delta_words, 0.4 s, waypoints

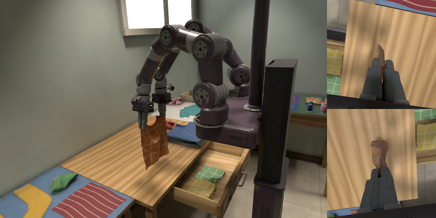R -33 413 1125, 0 100 0, 85 0 -53, 3. L -131 413 979, -11 98 -17, -84 0 54, 8. Base. Camera 1485, -2 32 95, 100 7 0

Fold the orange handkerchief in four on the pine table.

R tipaway 0 close 3 L close 3 B500500500
